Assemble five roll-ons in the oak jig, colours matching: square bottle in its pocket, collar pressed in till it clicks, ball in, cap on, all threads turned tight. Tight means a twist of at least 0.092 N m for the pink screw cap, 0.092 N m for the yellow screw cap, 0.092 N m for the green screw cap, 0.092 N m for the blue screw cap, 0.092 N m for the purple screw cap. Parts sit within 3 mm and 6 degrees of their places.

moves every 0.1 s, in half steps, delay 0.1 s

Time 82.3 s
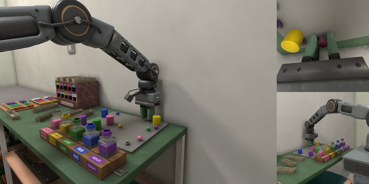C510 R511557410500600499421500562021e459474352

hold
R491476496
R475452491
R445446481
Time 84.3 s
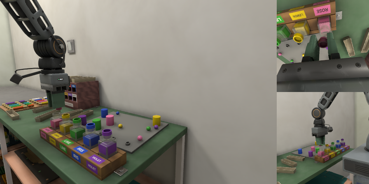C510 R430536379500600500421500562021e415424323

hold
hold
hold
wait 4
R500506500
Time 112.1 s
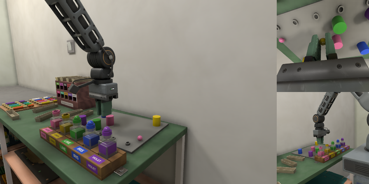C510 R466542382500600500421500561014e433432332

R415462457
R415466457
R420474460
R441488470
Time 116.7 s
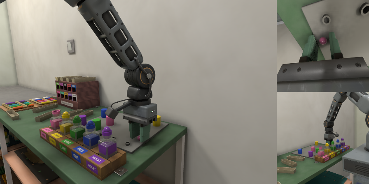C510 R503558366499600500421500561028e456446332

hold
R500500500498498500482
hold
R500500500500500500500
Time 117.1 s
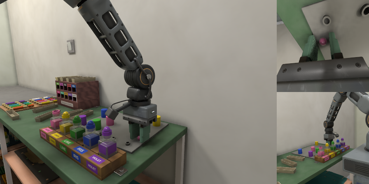C510 R503558366500600499420500561028e456446332

hold
hold
hold
hold
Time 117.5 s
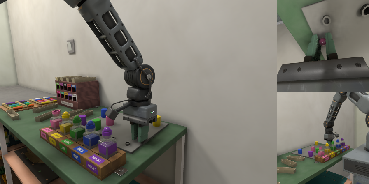C510 R503558366500600499421500561014e456446332

hold
R500500500500500500495
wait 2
R500468500
R493438503
R458434508500498500500
R422448515500496500500
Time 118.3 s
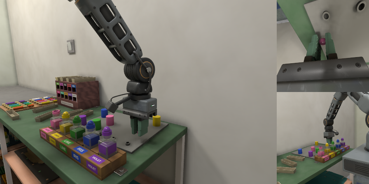C510 R501550366500600499421500561014e450440329

R402460520500494500500
R396468522500494502500
R394474522500492502500
R392478522500490502500
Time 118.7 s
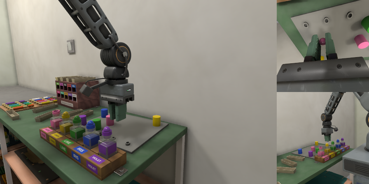C510 R480541370500600499418501557014e436431327

R392480522500490502500
R394480522500490502500
R392480522500490500500
R392482522500492500500
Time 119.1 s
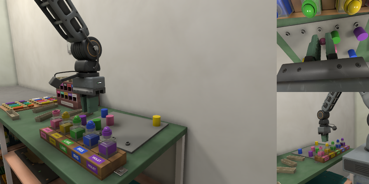C510 R456537375500600499414501551014e424426324

R394484522500492502500
R402488520502494502500
R424496516502496502500
R451506511
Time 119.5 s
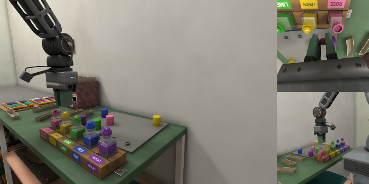C510 R434534379501600499411501546014e416424322

R476506506
hold
hold
hold
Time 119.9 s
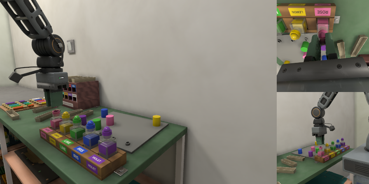C510 R430534380500600499411500546014e415424322

R502508502
R502516502
R502518500
R500516500
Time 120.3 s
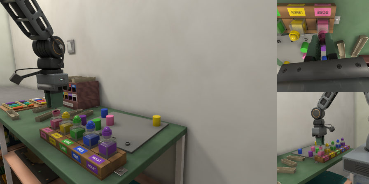C510 R430537380500600499411500546014e416425325

R500512500
R500508500500500500510
hold
hold
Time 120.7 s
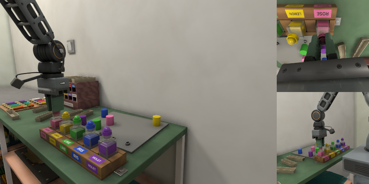C510 R430539380500600499411500546014e416425326

hold
hold
hold
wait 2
R508484510500498500518
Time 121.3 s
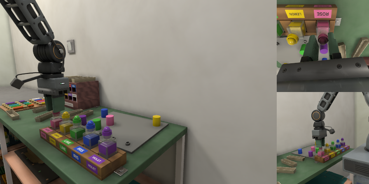C510 R430539380500600499411500546024e416425326

R518472524500492500500
R534490547500482500500
R548520566500474500500
R553536574500468500500
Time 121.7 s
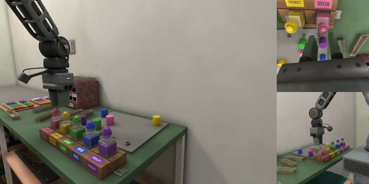C510 R435537388500600499407500537037e419429332

R547538564500466498500
R532534543500472498500
R519530526502480500500
R508516512502490500500
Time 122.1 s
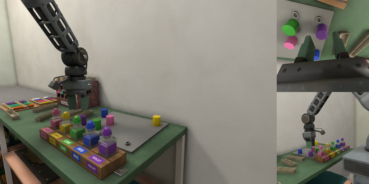C510 R444544400500600499401500516042e425436343

R504504503
hold
hold
R500518500
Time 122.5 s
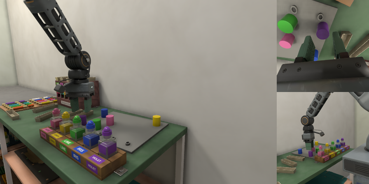C510 R445546400500600499401500513042e425437343

R500536498
R500544498
R500542500
R500530500
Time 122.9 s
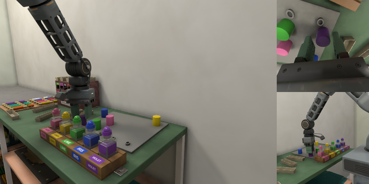C510 R445554400500600499401500513042e426441348

R500514500
R500504500
hold
R500500500
R500500500500500500484
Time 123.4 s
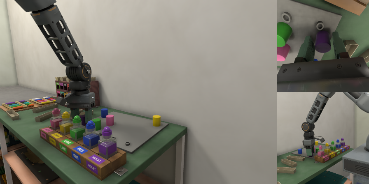C510 R445556400500600499401500513042e427442349

hold
hold
hold
hold
hold
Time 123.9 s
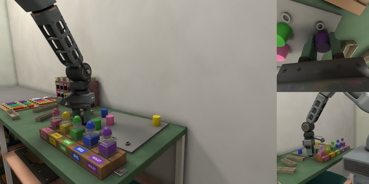C510 R445556400500600499401500513030e427442349

hold
R500500500500500500495
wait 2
R503474496
R507450487
R522444461
R537452438
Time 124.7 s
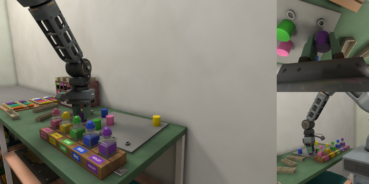C510 R446549398500600500401500513030e426436342

R548460424500492500500
R548466420500480500500
R548470422498458500500
R550472420498434498500
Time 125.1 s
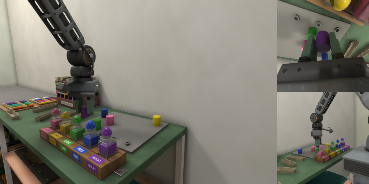C510 R456541382499600500400499502030e428429329

R551472418498418498500
R548472420498410500500
R548472420498406500500
R550472420498404500500
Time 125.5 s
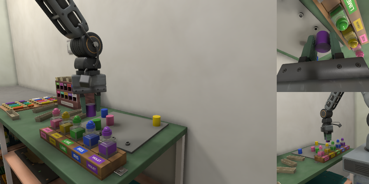C510 R467534364500600500418500443030e427425317

R551472418500404500500
R550474420500404500500
R548480422498408500500
R544490429498414498500
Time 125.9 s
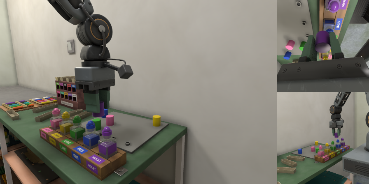C510 R478528347499600500475500403030e426423309

R529510455498430498500
R512524482498448500500
R503520496500470500500
R502508498500490500500
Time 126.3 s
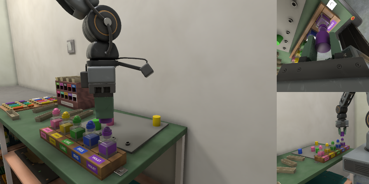C510 R483531339500600499522499402030e429423308

hold
hold
hold
R500504502500500502500
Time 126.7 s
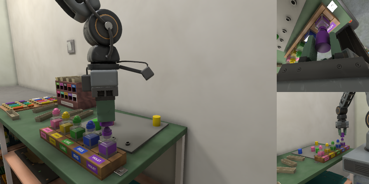C510 R483531339500600499524499403030e429423309

R500508502
R502512502499500504500
R502512500
R502510500499502504500
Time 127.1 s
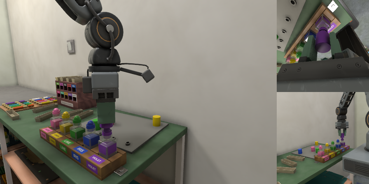C510 R483533339498600499524499403030e432424310

R500510500499502504500
R500512500499500506500
R502510500498500508500
R504508501498500512500
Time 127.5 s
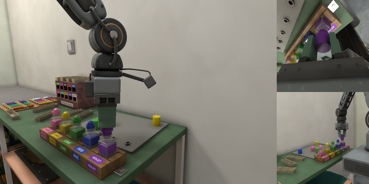C510 R483536339494600498523500403030e435426311

R506506501497500518500
R504506501497500518500
R500506500498500512500
R498506500500500500500
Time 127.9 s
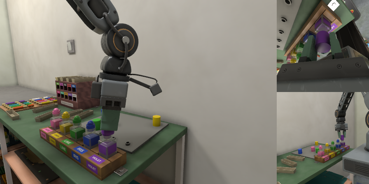C510 R484537339482598496523500403030e440428313

R496506499503500486500
R494504499504500478500
R496504499505500474500
R498506500504500478500
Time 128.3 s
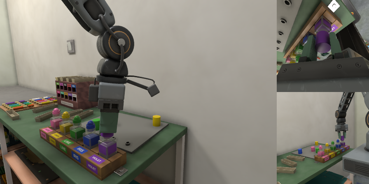C510 R483538339493600498523499403030e435426312

R500510500
R500510500
hold
R502500500
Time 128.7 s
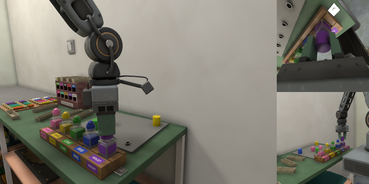C510 R483540339500600499523499403030e435426312

hold
hold
hold
hold
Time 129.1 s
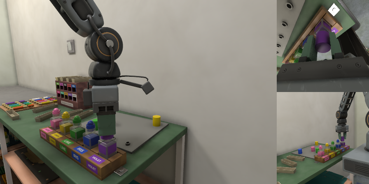C510 R483540339500600499523499403030e435426312

hold
R500500500500544500500
R500500500500588500500
R500500500500602500500
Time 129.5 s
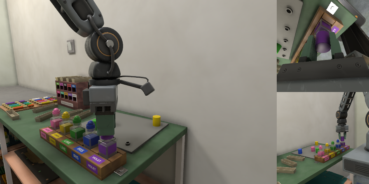C510 R483540339499600499491499400030e435426312

R500500500500604500500
R500500500500604500500
R500500500500604500500
R500500500500604500500
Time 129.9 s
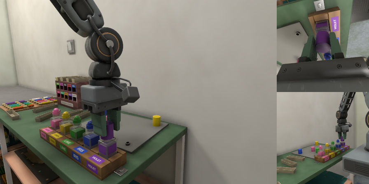C510 R483540339499600499423499436030e435426312

R502500500500602500500
R502500500500604500500
R500500500500604500500
R500500502500604498500
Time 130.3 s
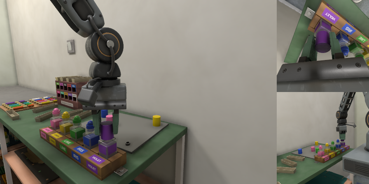C510 R483540339499600499400499510030e435426312

R500500502500604498500
R502500500500604500500
R502500500500606500500
R500500500500604500500
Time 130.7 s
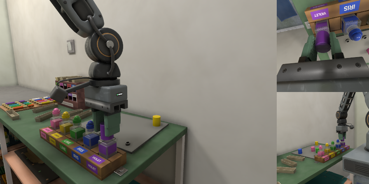C510 R483540339499600499437500578030e435426312

R500500502500604498500
R500500500500604498500
R500502500502604500500
R502502500502604500500
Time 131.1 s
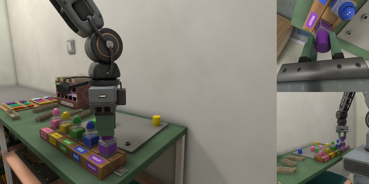C510 R483540339499600500511500599030e435426312

R502500500500604500500
R500500502500604500500
R500500502500604500500
R500500500500604500500
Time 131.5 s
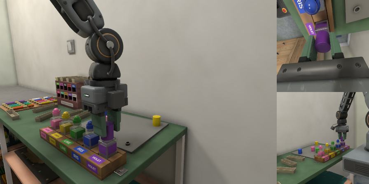C510 R483540339499600499578501562030e435426312

R500500500500604500500
R500500500500604498500
R500500500500604498500
R500500500500604500500
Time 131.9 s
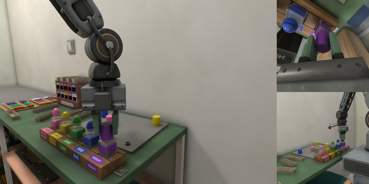C510 R483540339500600500599500488030e435426312

R502500500500602500500
R502500500500590500500
R500500500500572500510
R500500500500542500507
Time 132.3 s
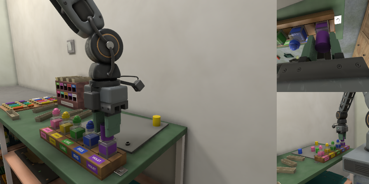C510 R483540339499600499570500429030e435426312

hold
hold
hold
hold
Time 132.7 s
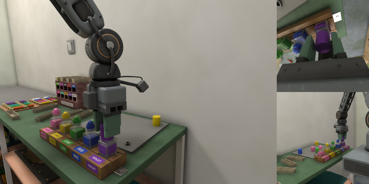C510 R483540339500600499566500424037e435426312

R500500500500492500500
R500500500500456500500
R500500500500416500500
R500500500500398500500
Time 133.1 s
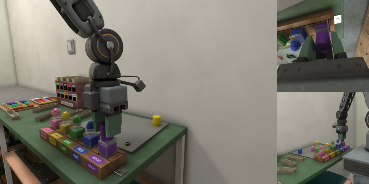C510 R483540339500600499591500459037e435426312

R500500500500394500500
R500500500500394500500
R500500500500394500500
R500500500500394500500
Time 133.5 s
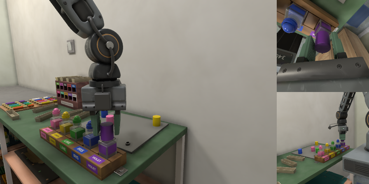C510 R483540339500600499596500527037e435426312

R500500500500394500500
R500500500500396500500
R500500500500394500500
R500500500500392502500
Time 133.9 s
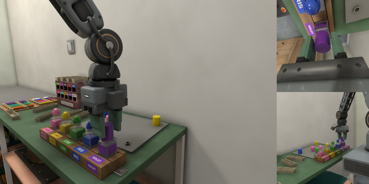C510 R483540339500600500547500588037e435426312

R500500500500394502500
R500500500500394500500
R500500500500394500500
R500500500500394500500
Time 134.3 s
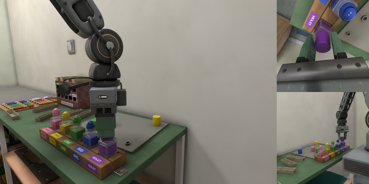C510 R483540339500600499469500595037e435426312

R500500500500394500500
R500500500500394500500
R500500500500394500500
R500500500500394500500
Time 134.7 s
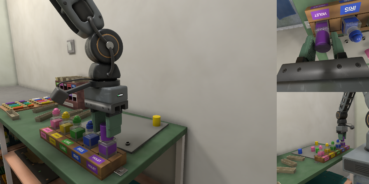C510 R483540339500600499410500543037e435426312

R500500500500394500500
R500500500500396500500
R500500500500396500500
R500500500500394500500
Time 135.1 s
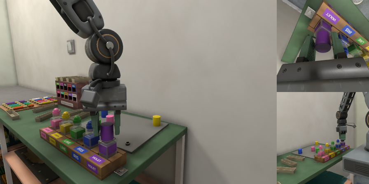C510 R483540339500600499406499466037e435426312

R500500500500394500500
R500500500500394500500
R500500500500394500500
R500500500500394500500
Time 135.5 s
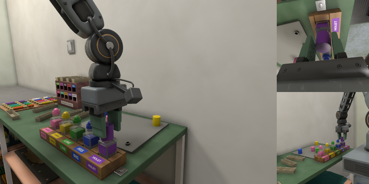C510 R483540339500600499459499409037e435426312

R500500500500396500500
R500500500500408500500
R500500500500426500500
R500500500500458500500
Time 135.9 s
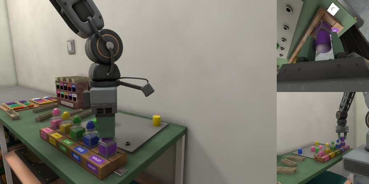C510 R483541339500600499527499404037e435426312

hold
hold
R500498500500502500489
hold
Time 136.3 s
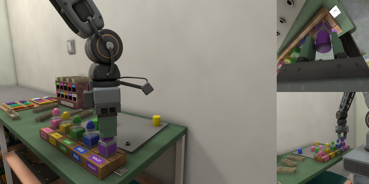C510 R483540339500600499532499405037e435426312

hold
hold
hold
hold
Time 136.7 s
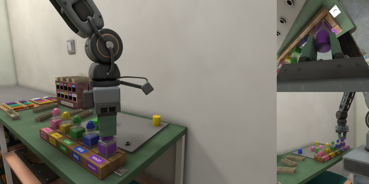C510 R483540339500600499532500405031e435426312

R500500500500500500495
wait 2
R500500500500544500500
R500502500500588500500
R502502500500604500500
R502502500500606500500
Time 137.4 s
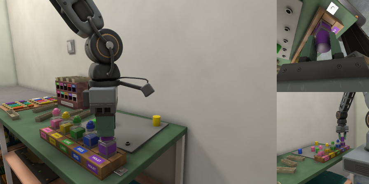C510 R483540339500600500490499400031e435426312

R500502500500606500500
R500502500500606500500
R500502500500606500500
R500502502500604500500
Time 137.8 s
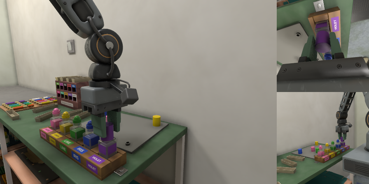C510 R483540339500600500421499438031e435426312

R500502502500606500500
R502502500500606500500
R502502500500606500500
R502502500500606500500
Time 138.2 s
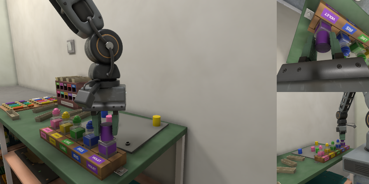C510 R483541339500600499401500513031e435426312

R500502502500606500500
R500502502500606500500
R502502500500606498500
R502502500500606498500
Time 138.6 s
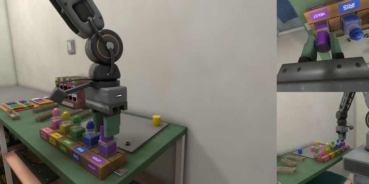C510 R483541339499600499441500581031e435426312

R502502500502606500500
R502502500500606500500
R502502502500606500500
R500502502500606498500
